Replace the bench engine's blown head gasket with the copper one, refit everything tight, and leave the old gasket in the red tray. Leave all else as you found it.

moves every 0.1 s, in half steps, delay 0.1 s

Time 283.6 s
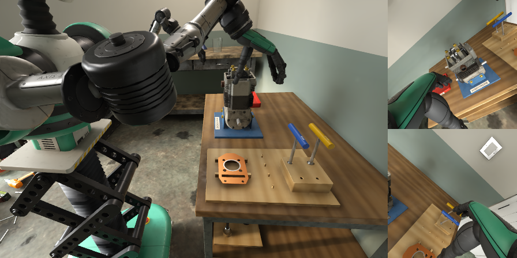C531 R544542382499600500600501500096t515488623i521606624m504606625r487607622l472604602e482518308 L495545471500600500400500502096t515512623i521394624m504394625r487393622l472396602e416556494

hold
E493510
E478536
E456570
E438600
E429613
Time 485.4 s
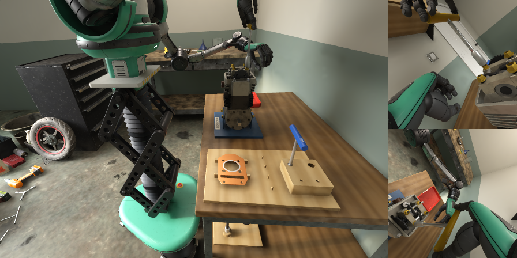C531 R555510448544590500496502600096t526489621i522614621m505617624r485630611l466615594e498459350 L577551467528580447466560573016t515469624i521438625m504438625r488437622l472435609e478549520

hold
hold
R498500500
hold
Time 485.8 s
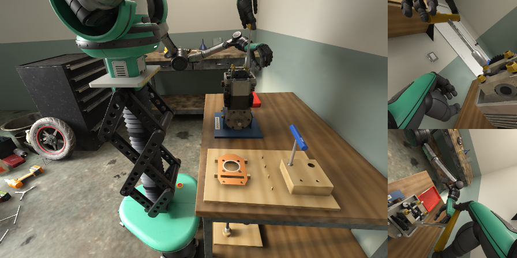C531 R555510448544590500496502600096t526489621i522614620m505617624r485630611l466615594e498459350 L577551467528580447466560573016t515469624i521438625m504438625r488437622l472435609e478549520

R498502500
R500504500
R500506500
hold
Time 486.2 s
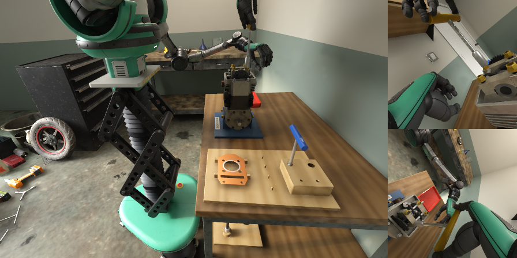C531 R555510448544590500496502600096t526488621i522615620m504617624r485630611l466615594e498459350 L577551467528580447466560573016t515469624i521438625m504438625r488437622l472435609e478549520

hold
R500498500
R500494500
R502494500
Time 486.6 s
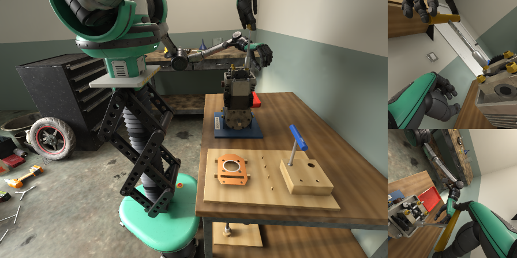C531 R555510448544590500496502600096t526488621i522615620m505617624r485630611l466615594e498459350 L577551467528580447466560573016t515469624i521438625m504438625r488437622l472435609e478549520

R502494502
hold
R500500500
R500502500
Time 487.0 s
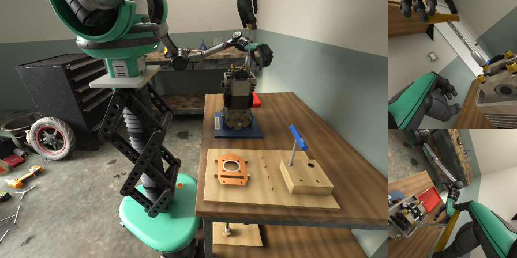C531 R555510449544590500496502600096t526488621i522615620m505617624r485630611l466615594e498459350 L577551467528580447466560573016t515469624i521438625m504438625r488437622l472435609e478549520

R500504500
R498504500
R498504500
hold
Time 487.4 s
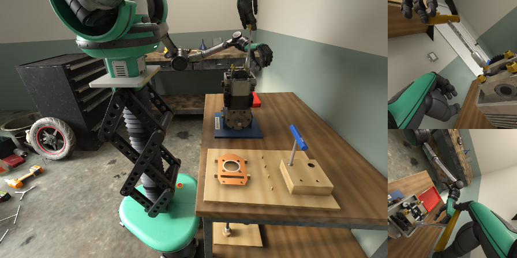C531 R555510449544590500496502600096t525488621i522615620m504617624r485630611l466615594e499460350 L577551467528580447466560573016t515469624i521438625m504438625r488437622l472435609e478549520

R500504500
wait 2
R500498500
R500494500
R498492500
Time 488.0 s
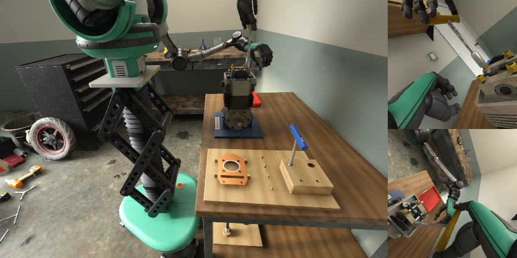C531 R555510449544590500496502600096t525488621i523615620m504617624r485630611l466615594e499460350 L577551467528580447466560573016t515469624i521438625m504438625r488437622l472435609e478549520

hold
R498496498
R498500498
R498502498
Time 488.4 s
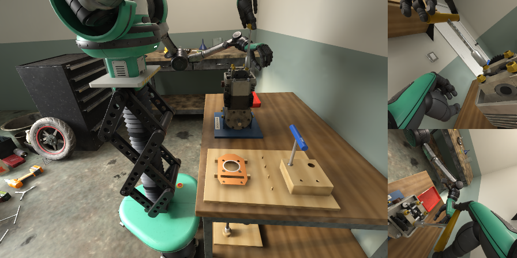C531 R555510448544590500496502600096t526488621i523615620m505617624r485630611l466615594e498459350 L577551467528580447466560573016t515469624i521438625m504438625r488437622l472435609e478549520

R498504500
R500504500
R500504500
R500504500
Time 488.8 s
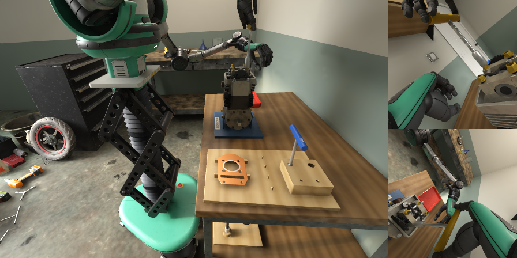C531 R555510448544590500496502600096t525488621i523615620m505617624r485630611l466615594e498460350 L577551467528580447466560573016t515469624i521438625m504438625r488437622l472435609e478549520

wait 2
R500498500
R500494500
R500494502
R502494502
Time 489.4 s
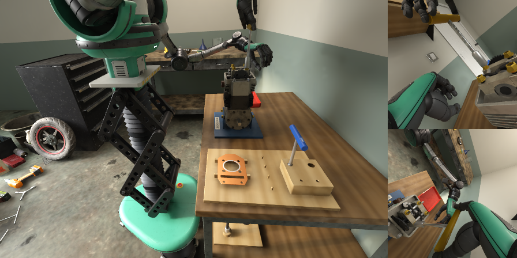C531 R555510448544590500496502600096t526488621i523616620m505617624r485630611l466615594e498460350 L577551467527580447466560573016t515469624i521438625m504438625r488437622l472435609e478549520

R500496502
R500500500e498494500
R500502500
R500502500
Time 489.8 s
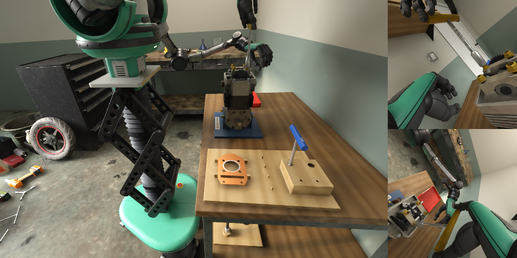C531 R555510449544590500496502600096t526488621i523616620m505617624r485630611l466615594e498459350 L577551468528580447466560573016t515469624i521438625m504438625r488437622l472435609e478549520

R500504500
R498504500
hold
hold
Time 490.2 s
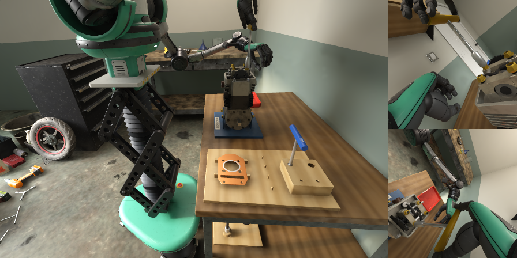C531 R555510449544590500496502600096t525488621i523616620m504617624r485630611l466615594e499459350 L577551467528580447466560573016t515469624i521438625m504438625r488437622l472435609e478549520

hold
R500498500
R500494500
R500492500
R500494500
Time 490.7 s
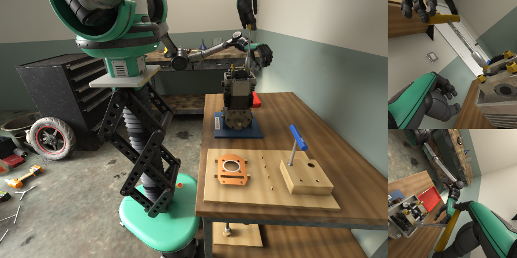C531 R555510449544590500496502600096t525488621i523616620m505617624r485630611l466615594e498459350 L577551467527580447466560573016t515469624i521438625m504438625r488437622l472435609e478549520

hold
R498500500
R498502500
R500504500
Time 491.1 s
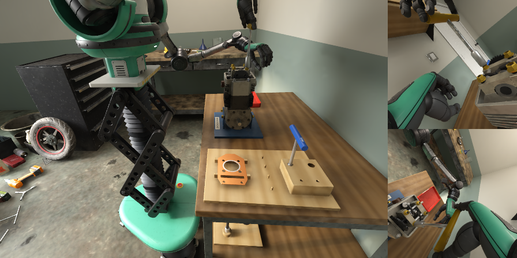C531 R555510449544590500496502600096t526488621i523616620m505617624r485630611l466615594e498459350 L577551467528580447466560573016t515469624i521438625m504438625r488437622l472435609e478549520

R500504500
R500504500
hold
hold
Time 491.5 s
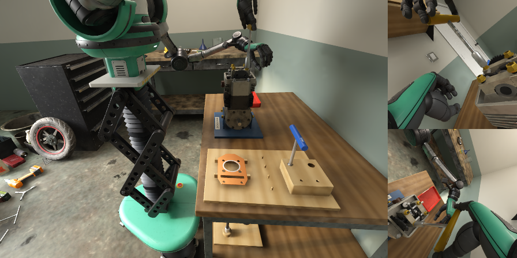C531 R555511449544590500496502600096t526488621i523616620m505617624r485630611l466615594e499459350 L577551467528580447466560573016t515469624i521438625m504438625r488437622l472435609e478549520

hold
R498504500
R498508498502496500500
R500508498500480500500
R500502498500462500500
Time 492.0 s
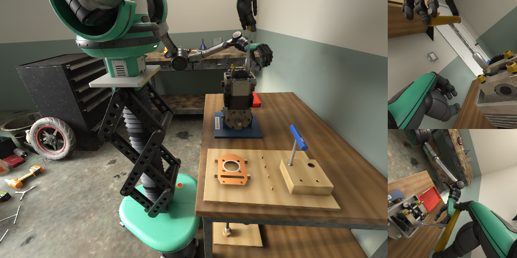C531 R555512449544590501494501600096t526488621i523616620m505617624r485630611l466615594e499462350 L577551468528580447466560573016t515469624i521438625m504438625r488437622l472435609e478549520

R500500498500452500500
R500500498500450500500
R498500500500450500500e517538513
R498500500500450500500
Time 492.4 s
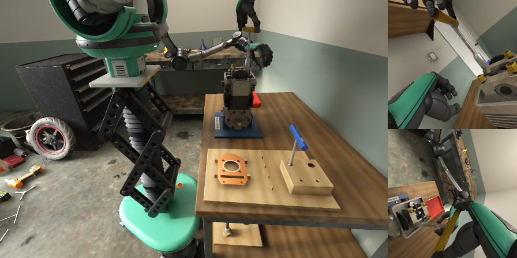C531 R555512449541590515463502593096t526488621i523616620m504617624r485630611l466615594e503472350 L577551467528580447466559573016t515469624i521438625m504438625r488437622l472435609e478549520

R498500500500450500500
R498502500500448500500
R498502500500448500500
R498502500498452500500e518512543
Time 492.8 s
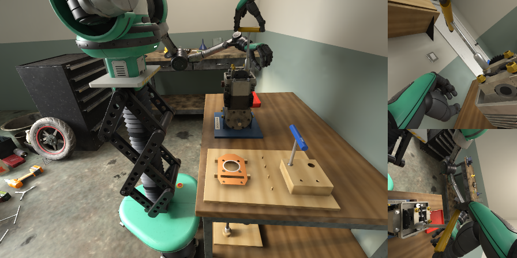C531 R554512449534589529433502574096t525487620i523616620m505616625r485630611l466615594e506478355 L577551467528580447466560573016t515469624i521438625m504438625r488437622l472435609e478549520

R500500500498470502500
hold
hold
hold
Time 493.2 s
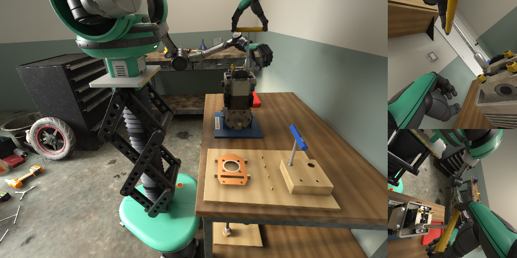C531 R554512449528590534421502561096t524487620i523616620m505616625r485630611l466615594e508478359 L577551468528580447466560573016t515469624i521438625m504438625r488437622l472435609e478549520

R498500500502500500500t509498499i501509495m500510497
Rt510489497m500520491
Rt504485495i501508495m500520490
R500500500t492487495i501507495m500516491
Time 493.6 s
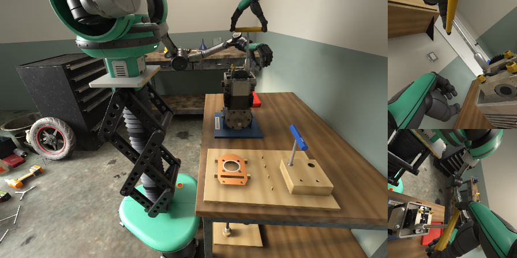C531 R554512450528590534421501561096t533480619i523623616m505630619r485630611l466615594e508478359 L577551467528580447466560573016t515469624i521438625m504438625r488437622l472435609e478549520

Rt487492497m500504498
Rt489497499m500498502
R500500500t493498499m500495503
hold
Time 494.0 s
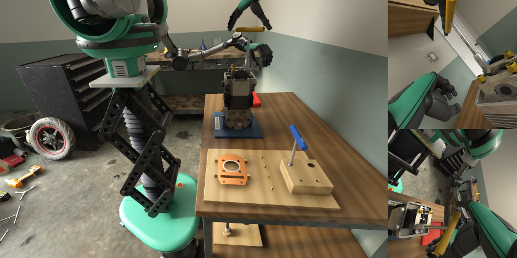C531 R554512450528590535421501561096t521472616i524626613m505638615r485630611l466615594e508478359 L577551467528580447466560573016t515469624i521438625m504438625r488437622l472435609e478549520

hold
R511494509505522508500
R520488516510546517500
R513488509514562525500e489498467
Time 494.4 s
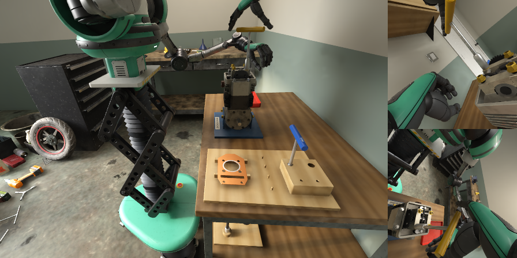C531 R555512451528590534427498568096t518470615i524627613m505635617r485630611l466615594e508479358 L577551468528580447466560573016t515469624i521438625m504438625r488437622l472435609e478549520

R496492498514566527500e475490446
R487490511516568527500e473482448
R491490531516566525500e484478473
R522486544514554521500e499478506
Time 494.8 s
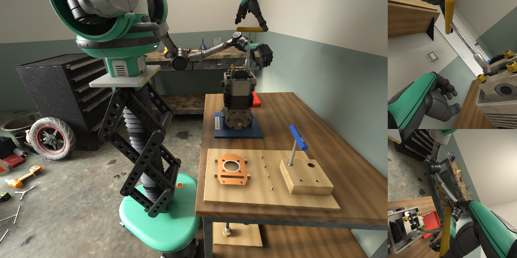C531 R555510453526592530466479592096t518470615i524627613m505635617r485630611l466615594e504476350 L577552467527580447466559573016t515469624i521438625m504438625r488437622l472435609e478549520

R552490545509540515500e513484535
R564496561505522508500e528494568
R551500578t499499499e529500582
R514500589t499498499e523494578
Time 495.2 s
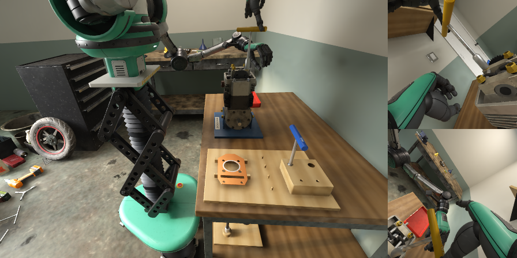C531 R564508463524593529492472596096t518470615i524627613m505635617r485630611l466615594e508474362 L577551467528580447466559573016t515469624i521438625m504438625r488437622l472435609e478549520

R478498588t498498499e511484559
R440498570500500498500t495498498e500476526
R417496542t494496497e490464495
R409496498502500500500t494496496e478458458
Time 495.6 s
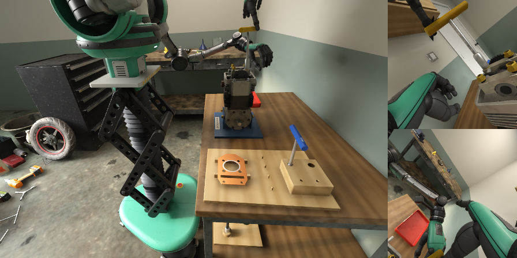C531 R559508479524593529492473596096t514470615i524627613m505635617r485630611l466615594e509469368 L577551468527580447466560573016t515469624i521438625m504438625r488437622l472435609e478549520

R417498467t493498497
R447498467t494499498
Rt493501499
Rt496502500
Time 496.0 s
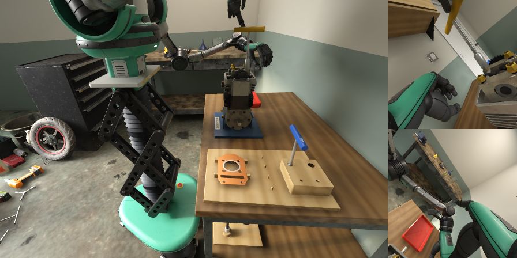C531 R545508474524592530492472596096t505469612i524627613m505635617r485630611l466615594e505464360 L576551467528580447466560573016t515469624i521438625m504438625r488437622l472435609e478549520

hold
Rt507500502
Rt510499502
Rt509499502
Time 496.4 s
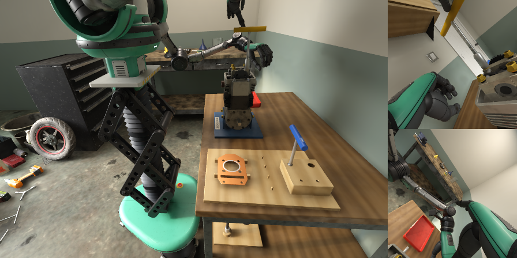C531 R545508475524593529492472596096t503471613i524627613m505635617r485630611l466615594e505464360 L577551468527580447466560573016t515469624i521438625m504438625r488437622l472435609e478549520

R500498496
R500498498t502498499
hold
hold
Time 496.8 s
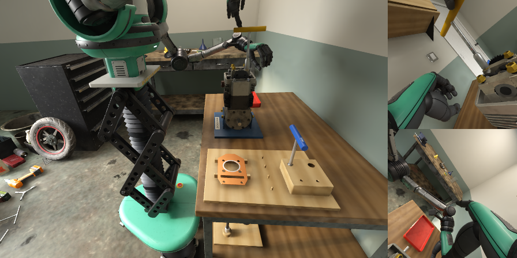C531 R545508474524593529492472596096t513475618i524628613m505635617r485630611l466615594e505464360 L577551467528580447466560573016t515469624i521438625m504438625r488437622l472435609e478549520

R488500459
R483502417t500498499e469508424
R509502399t500497498e469522420
R543500416t499496497e486534453
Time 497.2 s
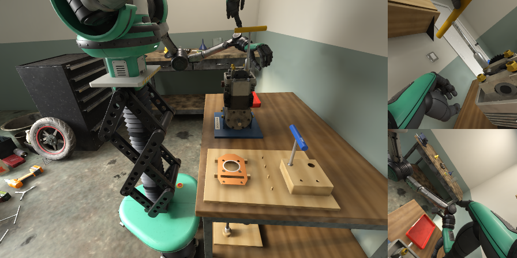C531 R543508465524592529492472596096t513472616i524628613m505635617r485630611l466615594e501466349 L577552468527580447466560573016t515469624i521438625m504438625r488437622l472435609e478549520

R578500451t499495497e507536493
R591502490t500497498
R585502534t498498498
R566500564t495498498
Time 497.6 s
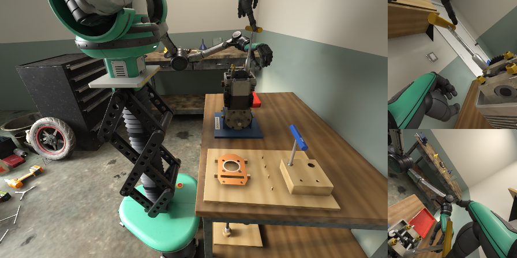C531 R558508457524592530492471595096t513469614i524628613m505635617r485630611l466615594e504472353 L577551467528580447466559573016t515469624i521438625m504438625r488437622l472435609e478549520

R530498586t493500499
R494496591t492502500e518484571
R455496578t493503500e504470540
R427496555t495504501e493460511
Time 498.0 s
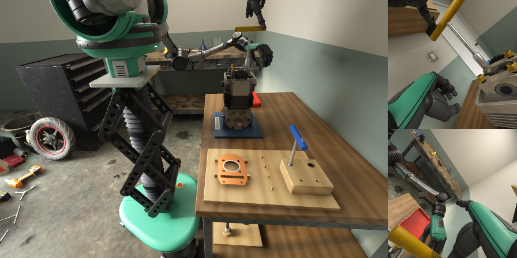C531 R563508471523593529492472596096t506469613i524628613m505635617r485630611l466615594e509472365 L577551468527580447466559573016t515469624i521438625m504438625r488437622l472435609e478549520

R409498518t496505502e482458476
R410498480t501504503e473460450
R431498442t503502502e465472427
R456500418t502499500
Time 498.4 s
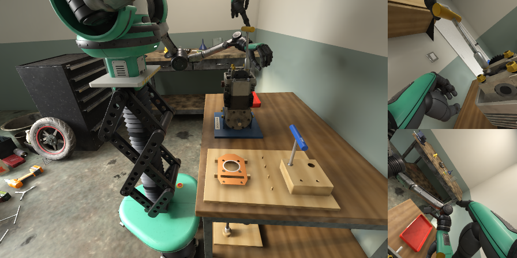C531 R548508476524593529492472596096t500475614i524628613m505635617r485630611l466615594e506464363 L577551468527580447466560573016t515469624i521438625m504438625r488437622l472435609e478549520

R498500410t499497498
R534500415t499496497
R569500440e500540476
R588502470t500497498e517530515
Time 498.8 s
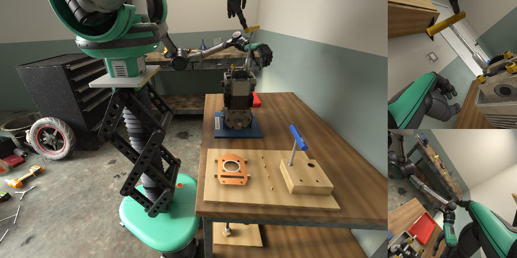C531 R545508460525592530492472596096t501474614i524628613m505635617r485630611l466615594e500467348 L576551467528580447466560573016t515469624i521438625m504438625r488437622l472435609e478549520

R590500516t502497499
R579500549
R547498578t499499499
R512498591t494501498e523492576
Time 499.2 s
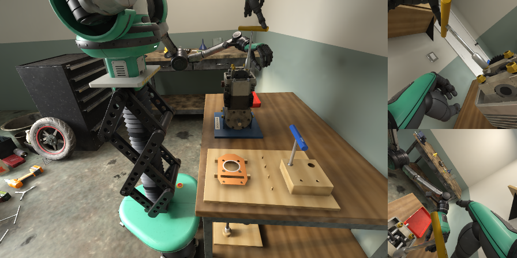C531 R563508462523593529492472596096t503470613i524628613m505635617r485630611l466615594e507473360 L577551467528580447466559573016t515469624i521438625m504438625r488437622l472435609e478549520

R470496587e511474557
R438496570t501501501
R415498534t508500503
R407498498t508501503
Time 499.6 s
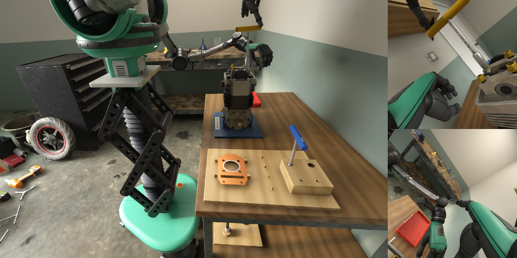C531 R557507478524593529492472596096t499471611i524628613m505635617r485630611l466615594e508467367 L577551468528580447466560573016t515469624i521438625m504438625r488437622l472435609e478549520

R422498455t500503502e468466435
R443500429t495503500e463478423
R480500411t497501500
R516500410t501498499
